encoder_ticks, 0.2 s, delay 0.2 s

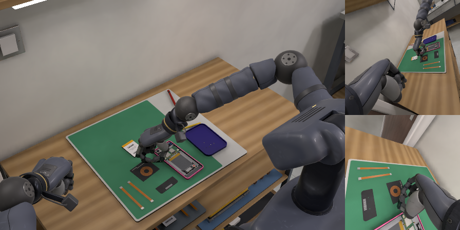R joints 108 19 -121 93 101 -29 20, 551 33 831, -9 6 -99, 62 78 -1, 0, tips 18 36 106, 19 55 108, 7 45 63, -10 43 56, -22 42 51. L joints 83 86 -66 107 123 -61 -33, 478 330 999, 17 -23 -96, -59 75 -29, 0, tips 21 -44 80, 17 -48 125, 6 -44 74, -10 -40 66, -22 -39 60. Torso joints 559. Base. Camera -167 533 1796, 59 -47 -66, -61 -79 2
3276,2269,673,3101,3197,1720,2271,0,18,36,106,19,55,108,7,45,63,-10,43,56,-22,42,51,2997,3026,1303,3266,3445,1357,1670,0,21,-44,80,17,-48,125,6,-44,74,-10,-40,66,-22,-39,60,559,0,0,2048

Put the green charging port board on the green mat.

3286,2162,650,3019,3037,1692,2630,0,18,41,103,20,51,106,7,45,63,-11,43,56,-21,41,51,2999,3024,1304,3264,3443,1354,1673,0,21,-44,80,17,-49,125,6,-43,74,-10,-40,66,-22,-39,60,557,0,0,2048
